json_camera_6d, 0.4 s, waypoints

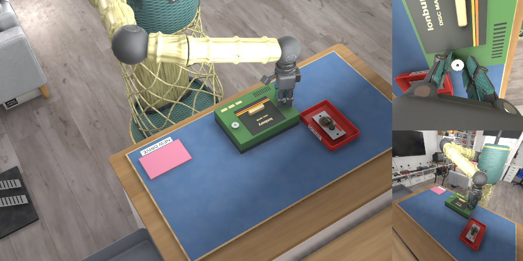R 303 -110 1739, 9 61 79, -6 -79 62, 35. Camera 1429, -9 -61 -79
{"arm": {"position": [0.303, -0.110, 1.739], "rotation": [-0.995, 0.098, 0.035, -0.056, -0.786, 0.616], "gripper": 0.035}}

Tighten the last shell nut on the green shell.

{"arm": {"position": [0.303, -0.111, 1.740], "rotation": [-0.995, 0.091, 0.041, -0.047, -0.787, 0.616], "gripper": 0.016}}
